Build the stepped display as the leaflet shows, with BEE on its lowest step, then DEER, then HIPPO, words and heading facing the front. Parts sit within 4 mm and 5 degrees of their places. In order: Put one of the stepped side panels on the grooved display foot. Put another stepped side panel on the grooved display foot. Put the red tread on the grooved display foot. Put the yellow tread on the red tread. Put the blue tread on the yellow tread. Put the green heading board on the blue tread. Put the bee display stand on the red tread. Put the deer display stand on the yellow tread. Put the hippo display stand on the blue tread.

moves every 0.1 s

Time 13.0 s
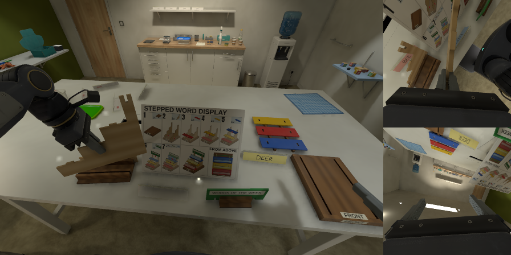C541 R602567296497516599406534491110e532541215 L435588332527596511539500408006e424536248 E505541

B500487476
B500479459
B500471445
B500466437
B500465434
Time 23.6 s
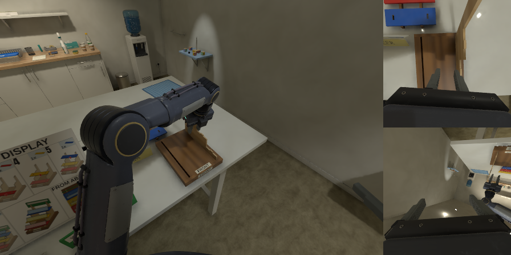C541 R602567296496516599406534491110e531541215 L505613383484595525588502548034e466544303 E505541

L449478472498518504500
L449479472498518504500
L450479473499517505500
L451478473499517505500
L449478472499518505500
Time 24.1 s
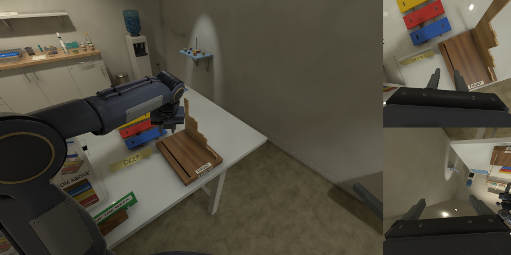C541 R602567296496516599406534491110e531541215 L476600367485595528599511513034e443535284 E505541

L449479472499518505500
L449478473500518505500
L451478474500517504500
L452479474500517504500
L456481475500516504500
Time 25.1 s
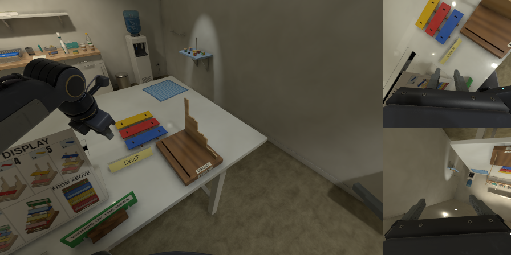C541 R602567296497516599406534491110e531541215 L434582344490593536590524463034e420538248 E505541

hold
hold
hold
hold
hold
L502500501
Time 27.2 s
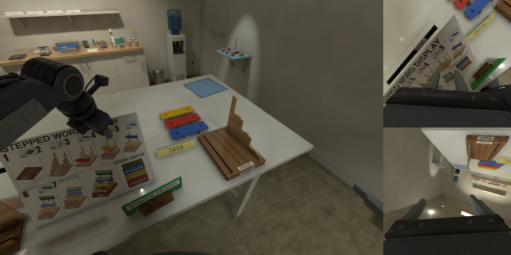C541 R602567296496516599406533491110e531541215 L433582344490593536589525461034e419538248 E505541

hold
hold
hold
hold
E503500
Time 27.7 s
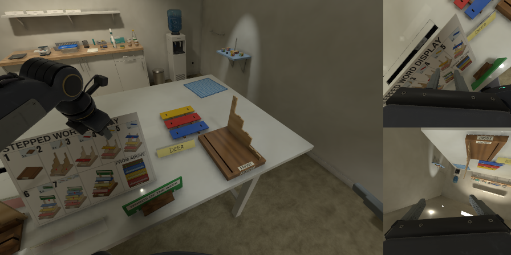C541 R602567296497516599406534491110e531541215 L433582344490593536589525462034e420538248 E505541

E522499
E552498
E583497
E601496
E599496
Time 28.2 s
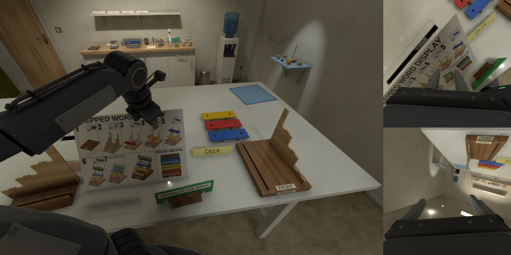C540 R618567259530516594409534524110e524541206 L476582361503593538571525434034e431538275 E525540

E577497
hold
hold
hold
hold
hold
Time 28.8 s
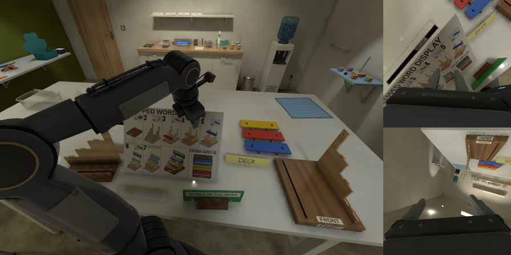C540 R621567234549516586416534542110e518541203 L503582364511593536555525420034e441538289 E537539

hold
hold
L489498502499502500500
L476496504499504499500
L462495506498506498500
L453494507497507499500
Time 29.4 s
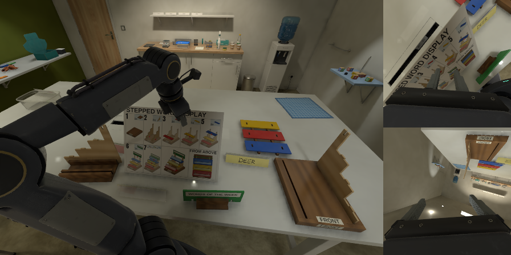C540 R621567234549516586416534542110e518541203 L494581365514593534551522417034e438540286 E537539

L448494508497508499500
L445495508497508499500
L443497507497508499500
L442498505497508499500
L444499504497507499500e495503500
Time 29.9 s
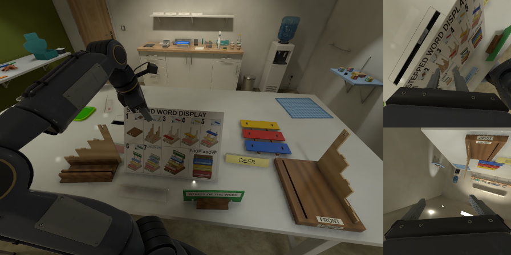C540 R621567234549516586416534542110e519541203 L461579369522594525537515408034e433542281 E537539

L443500504497507499500e497502505
L444502503497507500500e500500508
L444504502498507500500e502500512
L444506502498506500500e500501516
L442508501498506500500e492507520
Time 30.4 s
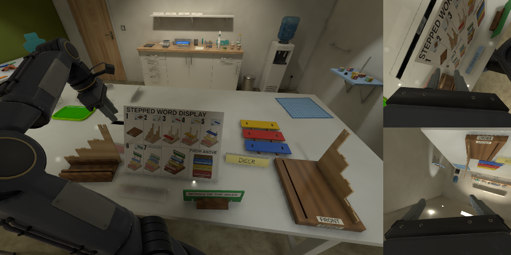C540 R621567234549516586416534542110e519541203 L430581371526595517526510404034e432543286 E537539

L443512501497507500500e479516522
L445517501497507500500e470526523
L447524501497507500500
L449530500497507500500
L455534500497507501500
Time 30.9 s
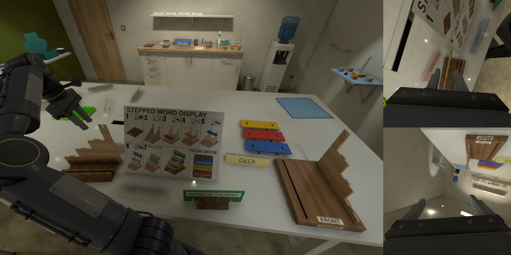C540 R621567234549516586416534542110e519541202 L401593371529595508512504401034e418557298 E537539

L459538499497507501500
L464537499497506501500
L469535498498505500500
L480533499498504500500
L492530499
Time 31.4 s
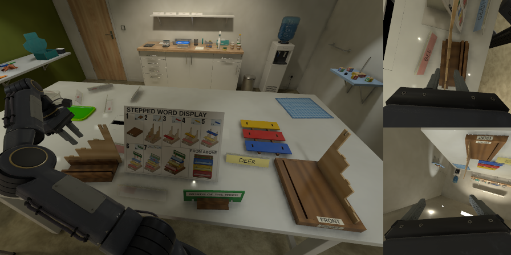C540 R621567234549516586416534542110e519541202 L385613371530595500502500400034e409572306 E537539

L500523499500501501500
L504516499
L504507500
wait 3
L501499499
hold
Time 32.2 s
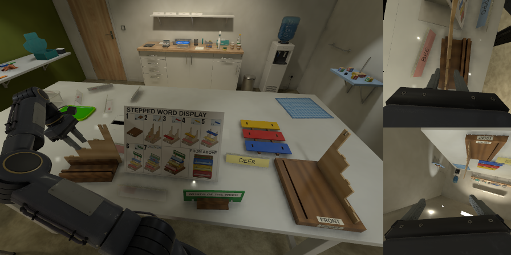C540 R621567234549516586416534542110e519541202 L385619371530596501502500400034e407574304 E537539

hold
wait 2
L504509499
L508519499
L509524499e497500492
L508523500
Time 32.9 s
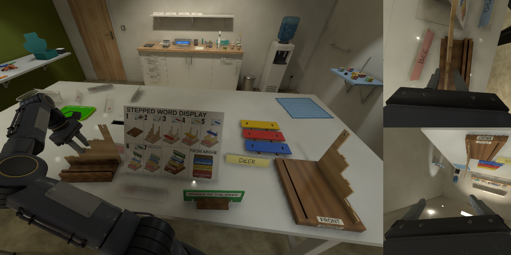C540 R621567234549516586416534542110e519541202 L388626371529596500502500400034e406574301 E537539

L507519500500499501500
L506515500
L504508499500500500500
hold
L501499500
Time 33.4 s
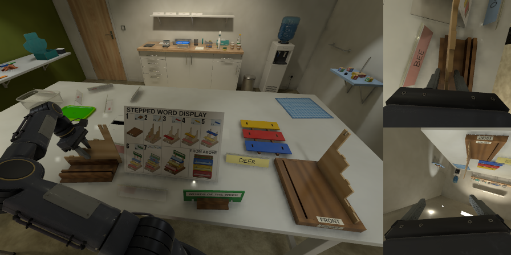C540 R621567234549516586416534542110e519541202 L389633371529596500502500400034e405575299 E537539

hold
L501499500500500500466
hold
hold
hold
hold
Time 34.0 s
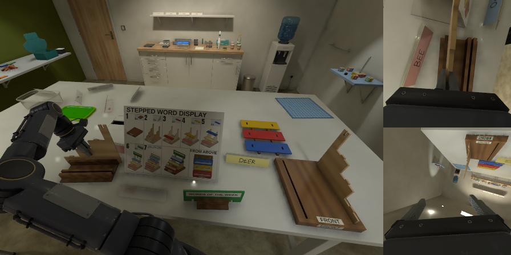C540 R621567234549516586416534542110e519541202 L389633371529596500502500400006e405575299 E537539

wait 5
L502499499
hold
hold
hold
L501487499
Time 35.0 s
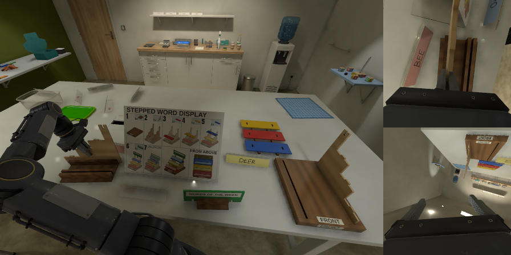C540 R621567234549516586416534542110e519541202 L390633371529596501502500400006e405575299 E537539

L501474499
L502466499
L504463496
L510463486
L517466474500499500500
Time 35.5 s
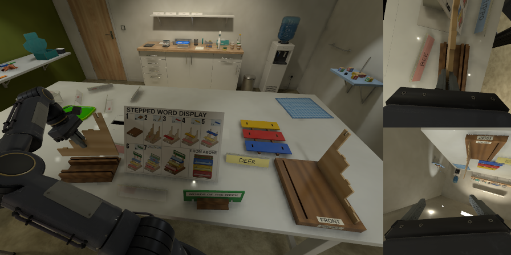C540 R621567234549516586416534542110e519541202 L391616368529596501502500400006e409568298 E537539

L526469465500498500500
L535473463e529460460
L547479470500498499500
L555484480500497499500
L559487487500497499500
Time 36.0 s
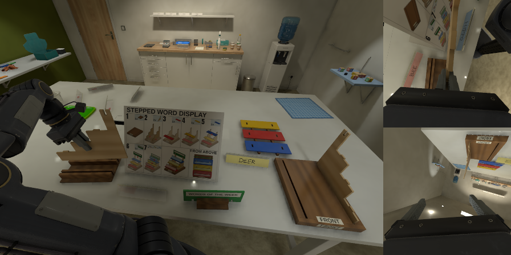C540 R621567234550516585416534543110e519541203 L412604353528596502507500400006e425548279 E537539

L560489491499498499500e521486478
L560490494499498499500e511495481
L561491495500497499500
L561492497501497499500
L562492498500497499500
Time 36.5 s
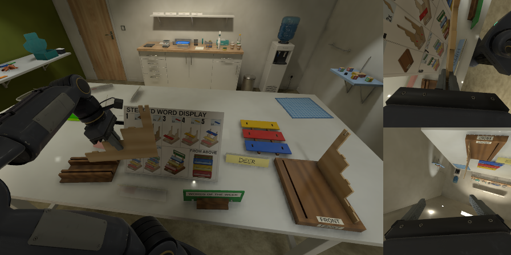C540 R621567234550516585416534542110e519541203 L444599349528596503511500401006e432544270 E537539

L560492499500497499500
L560493500500497500500
L561494500501497500500
L561495501501496499500
L561495500500495498500
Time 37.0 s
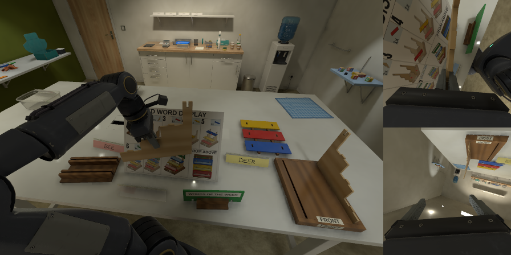C540 R621567234549516585416534542110e518541203 L476596349528596505518500402006e435542272 E537539

L561496500500495499500
L561497500501494499500
L562498499501493499500
L560499499501491499500
L560500499501490499500
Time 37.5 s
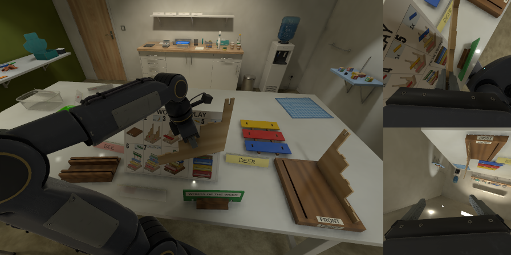C540 R621567234549516586416534542110e518541203 L509596349527596509530500405006e442538284 E537539

L560502498500489499500
L560503497500488499500
L562505497501486499500
L559506497501485499500
L559508496501484499500
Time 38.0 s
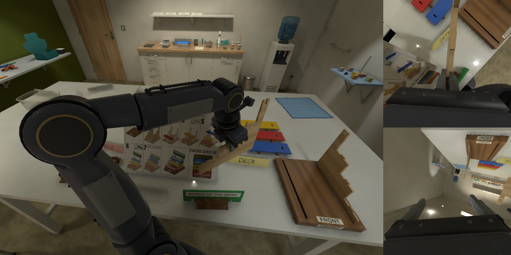C540 R621567234549516585416534542110e518541203 L541599347524596515552500415006e458535301 E537539

L558510495501482499500
L558512494501480499500
L557514493501478499500
L556515493501477499500
L555516493501476499500e563510501
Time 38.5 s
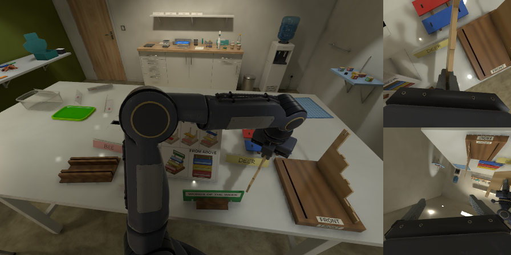C540 R621567234549516585416534542110e518541203 L572606344517596524581501441006e487537312 E537539

L553516493501477499500
L553515492501477499500
L549514493501478499500
L541513494501482499500
L531513495501486499500
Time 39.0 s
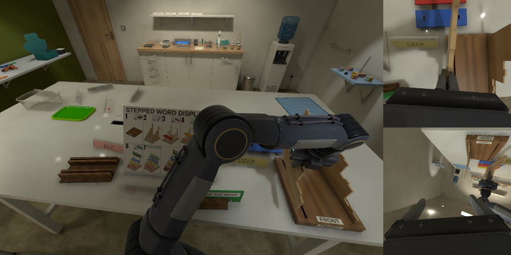C540 R621567234549516585416534542110e518541203 L599615341506595529597501478006e519548309 E537539

L520513496501491500500
L512514498500494500500
L506514499500497499500
L501514500
L499512500
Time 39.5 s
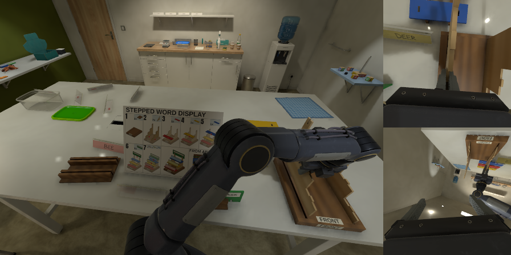C540 R621567234549516586416534542110e518541203 L606623340503595530599500488006e528554308 E537539

L498507499
hold
hold
L499499500
L499499500
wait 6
L497499500
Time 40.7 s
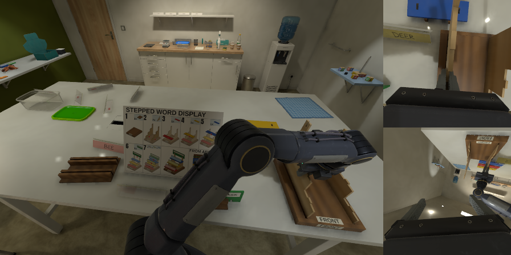C540 R621567234549516586416534542110e518541203 L606625340504595530599500488006e528554308 E537539

hold
hold
hold
L498499500
L498500501
L498502501
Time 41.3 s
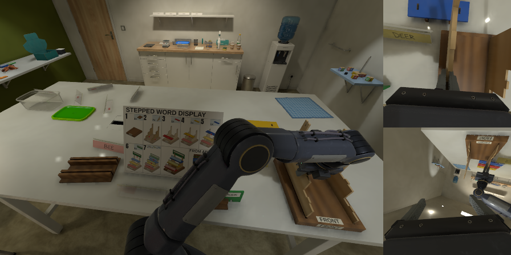C540 R621567234549516586416534542110e518541203 L605626340504595530599500488006e528554308 E537539

L498504500
L498504499
L498504499500499500500
L498504499
L499506500500499500500
L499499499500500500500
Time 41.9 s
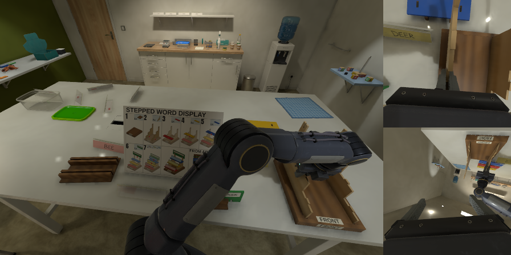C540 R621567234549516586416534542110e518541203 L605627340503595530599500488006e528554308 E537539

hold
hold
hold
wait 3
L499500501
hold
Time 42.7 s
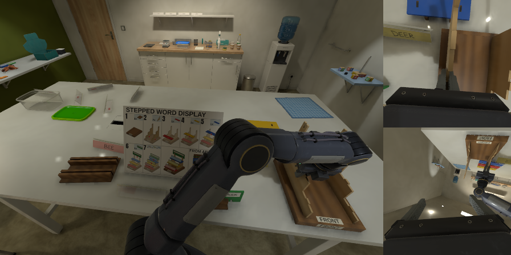C540 R621567234549516586416534542110e518541203 L605627340503595530599500488006e528554308 E537539

L499501501
L499502501
L499504500
L498505499
L498504499
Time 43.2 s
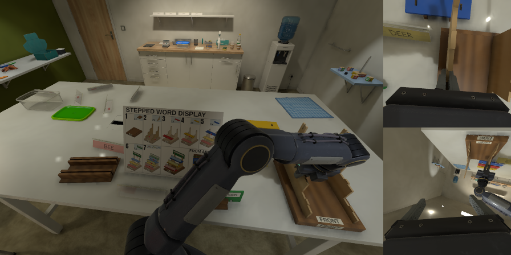C540 R621567234549516586416534542110e518541203 L605629340504596529599500488006e528555309 E537539

L498503500
L498504500
L498504500
L498504499
L498504499
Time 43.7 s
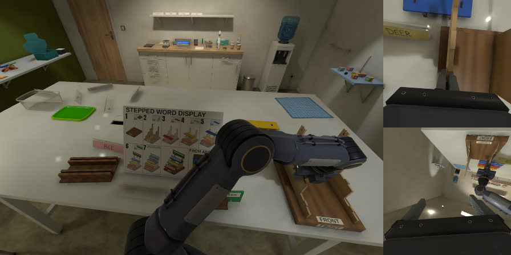C540 R621567234549516586416534542110e518541203 L605632340504596529599500488006e528555309 E537539

L498504500
L498503500
hold
hold
L499499500500500500500
hold
hold
hold
L498499500500500500528
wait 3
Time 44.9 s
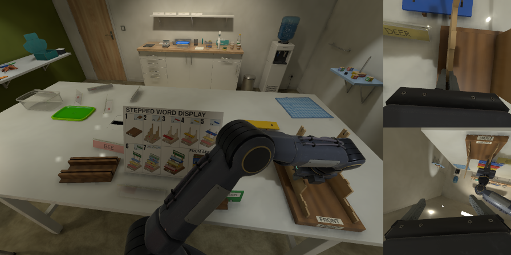C540 R621567234549516586416534542110e518541203 L605633340504595530599500488008e529555309 E537539

hold
L499499499
hold
hold
hold
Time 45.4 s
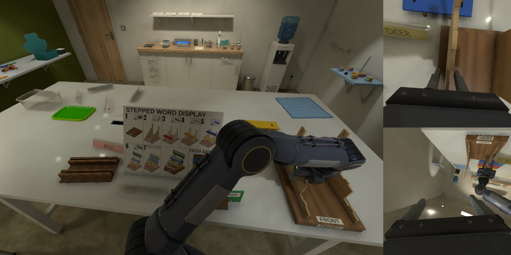C540 R621567234549516586416534542110e518541203 L605633340503595530599500488034e529555309 E537539

hold
L498490496
L497480493499500500500
L497472491
L494468490500502500500
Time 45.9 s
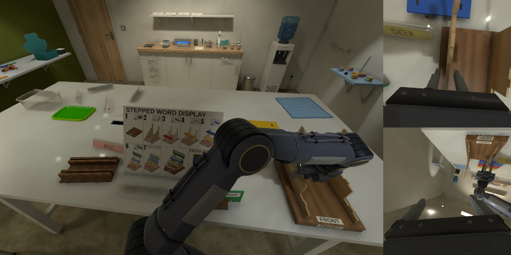C540 R621567234549516586416534542110e518541203 L605626338503596529599500488034e527553307 E537539

L485467492500507500500
L473469495498512501500
L461471499497518501500
L454473501497523501500
L450474501497525501500
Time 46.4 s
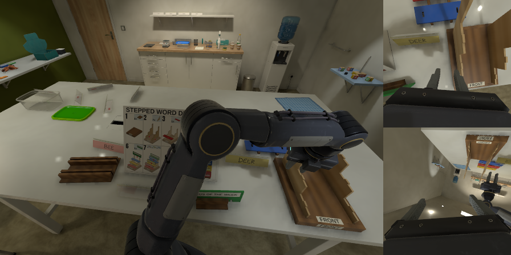C540 R621567234549516586416534542110e518541203 L589609336510597524593500462034e507542309 E537539

L449474501497525502500
L450473500497525502500
L450473500497525503500
L450474501497525503500
L450474501498525503500
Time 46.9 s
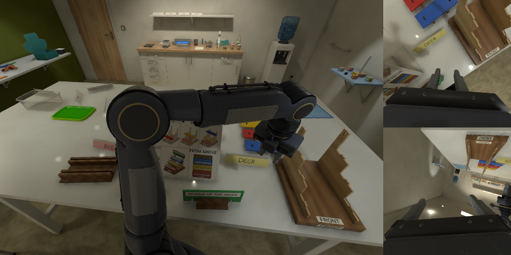C540 R621567234549516586416534542110e518541202 L563595336516598513565500424034e478535309 E537539

L452475501498524503500
L456477500498522503500
L463481500498518503500
L470484501499515502500
L478488501499511502500
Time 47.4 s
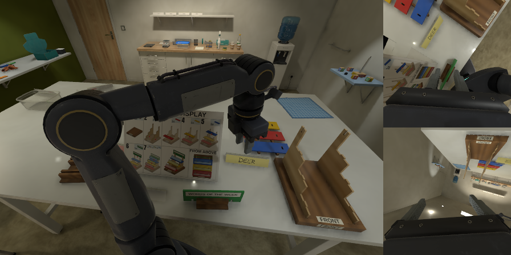C540 R621567234549516586416534542110e518541203 L541584337515599505533500405034e461535302 E537539

L484491500499508501500
L492496500500504501500
hold
hold
hold
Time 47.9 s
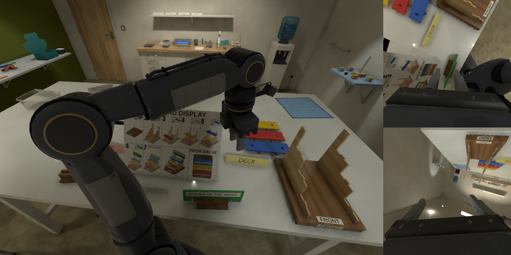C540 R621567234549516586416534542110e518541203 L537582337514599503525500403034e459535301 E537539

hold
hold
L501500500
hold
hold
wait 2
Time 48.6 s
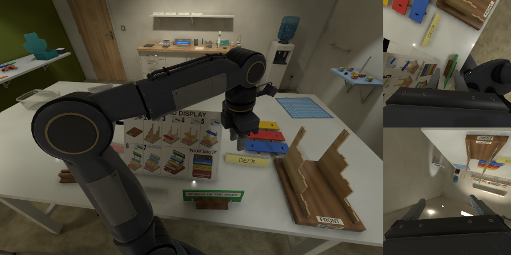C540 R621567234549516586416534542110e518541203 L537582337514599503525500403034e459535301 E537539

B501497501
B503492502
B506486504
B508480506
B511474508
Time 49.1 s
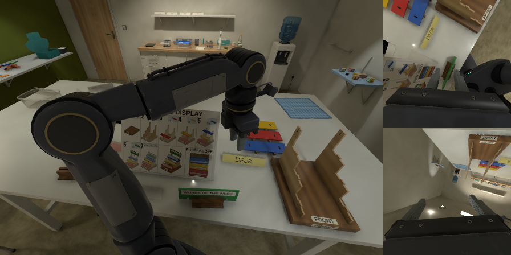C540 R621567234549516585416534542110e519541202 L537582337514599503525499403034e460535301 E537539

B513469509
B515465510
B517459512
B519456513
B521451514
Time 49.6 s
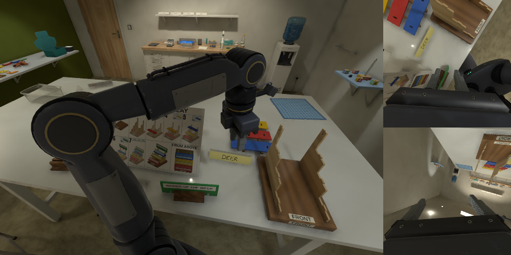C540 R621567234549516586416534542110e516541203 L537582337514599503525500403034e457535302 E537539

B522448515
B524443517
B525441517
B527438518
B528435519
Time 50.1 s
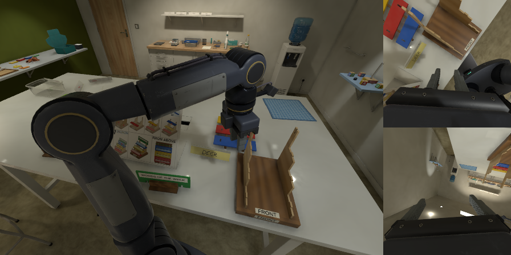C540 R621567234549516586416534542110e515541204 L537582337514599503525500403034e456535303 E537539

B528436519
B529433520
B529432520
B528433519
B529433520
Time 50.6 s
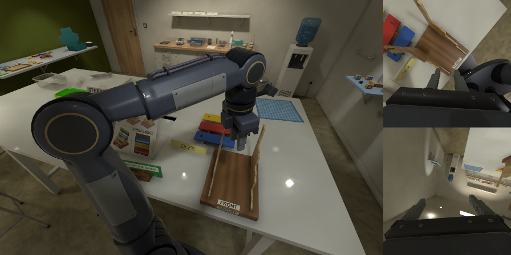C540 R621567234549516586416534542110e514541204 L537582337514599503525500403034e456535303 E537539

B528435519
B528434519
B527437519
B526440518
B526441517
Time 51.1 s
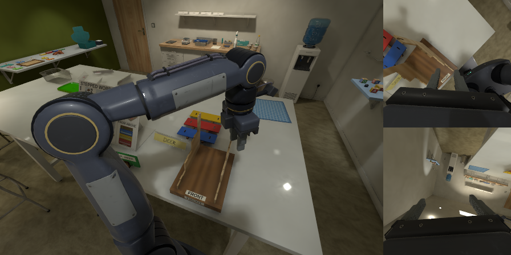C540 R621567234549516586416534542110e518541203 L537582337514599503525500403034e459535302 E537539

B524444516
B522449515
B520453514
B518458513
B516461511
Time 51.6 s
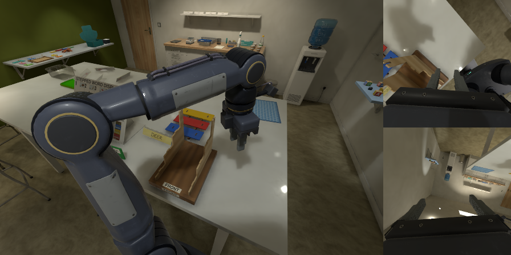C540 R621567234549516586416534542110e516541203 L537582337514599503525500403034e457535302 E537539

B514466510
B512472508
B509478506
B507483505
B505489504
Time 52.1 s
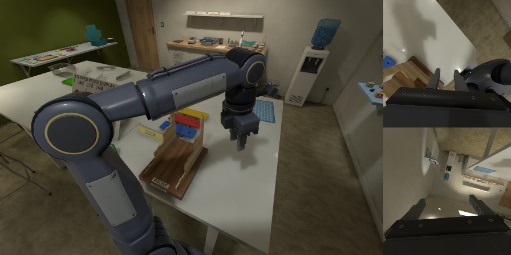C540 R621567234549516586416534542110e518541203 L537582337514599503525500403034e459535301 E537539

B502495502
B500497502
B500496506
B501493512
B502489518
